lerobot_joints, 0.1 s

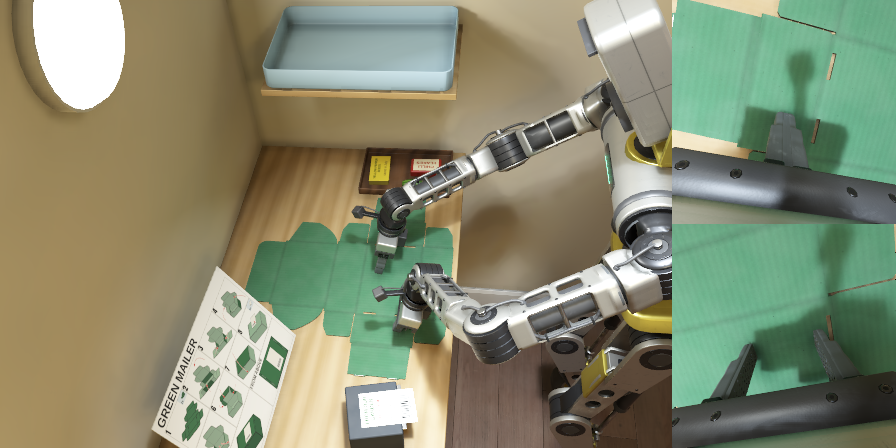R joints 48 8 -52 53 33 -74 35, 575 -108 17, 23 0 -97, -2 -100 0, 66. L joints 71 22 -109 79 55 -54 74, 514 94 18, 34 -1 -94, -2 -100 1, 0. Torso joints 457. Base. Camera 374 1007 1421, 18 -65 -74, -98 -15 -11
{"right_j1.pos": 48.3, "right_j2.pos": 8.3, "right_j3.pos": -52.4, "right_j4.pos": 52.9, "right_j5.pos": 33.1, "right_j6.pos": -73.5, "right_j7.pos": 35.3, "right_grip.pos": 60, "left_j1.pos": 71.3, "left_j2.pos": 21.7, "left_j3.pos": -109.0, "left_j4.pos": 79.4, "left_j5.pos": 54.6, "left_j6.pos": -54.5, "left_j7.pos": 74.4, "left_grip.pos": 0, "t1.pos": 456.5, "forward.pos": 0.0, "left.pos": 0.0, "turn_left.pos": 0.0}

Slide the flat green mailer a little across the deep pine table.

{"right_j1.pos": 44.2, "right_j2.pos": 11.0, "right_j3.pos": -53.0, "right_j4.pos": 61.6, "right_j5.pos": 32.1, "right_j6.pos": -77.0, "right_j7.pos": 39.2, "right_grip.pos": 60, "left_j1.pos": 70.8, "left_j2.pos": 23.9, "left_j3.pos": -109.7, "left_j4.pos": 83.6, "left_j5.pos": 56.4, "left_j6.pos": -56.3, "left_j7.pos": 74.7, "left_grip.pos": 0, "t1.pos": 456.3, "forward.pos": 0.0, "left.pos": 0.0, "turn_left.pos": 0.0}
